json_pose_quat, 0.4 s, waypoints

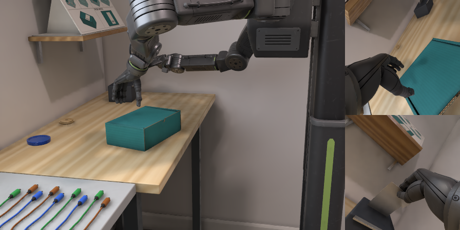R 668 -459 941, 86 4 -50, 50 2 87, 0, tips 13 34 103, 17 42 105, 3 44 104, -10 38 101, -23 41 92. L 490 93 915, 0 0 -100, -87 49 0, 60, tips 13 -3 104, 18 -76 105, 3 -76 105, -11 -76 102, -23 -77 91. Base. Camera 58 1258 1221, 24 -93 -28, -97 -24 -3
{"right": {"position": [0.668, -0.459, 0.941], "rotation": [0.344, 0.599, 0.626, 0.362], "gripper": 0.000, "thumb": [0.013, 0.034, 0.103], "index": [0.017, 0.042, 0.105], "middle": [0.003, 0.044, 0.104], "ring": [-0.010, 0.038, 0.101], "little": [-0.023, 0.041, 0.092]}, "left": {"position": [0.490, 0.093, 0.915], "rotation": [0.001, -0.507, 0.862, -0.001], "gripper": 0.060, "thumb": [0.013, -0.003, 0.104], "index": [0.018, -0.076, 0.105], "middle": [0.003, -0.076, 0.105], "ring": [-0.011, -0.076, 0.102], "little": [-0.023, -0.077, 0.091]}, "base": [0.000, 0.000, 0.000]}

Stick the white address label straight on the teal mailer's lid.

{"right": {"position": [0.668, -0.459, 0.956], "rotation": [0.345, 0.598, 0.625, 0.363], "thumb": [0.014, 0.044, 0.099], "index": [0.017, 0.034, 0.102], "middle": [0.004, 0.040, 0.103], "ring": [-0.010, 0.037, 0.101]}, "left": {"position": [0.491, 0.093, 0.915], "thumb": [0.012, -0.004, 0.104], "index": [0.017, -0.076, 0.105], "middle": [0.003, -0.075, 0.105], "little": [-0.023, -0.078, 0.091]}}
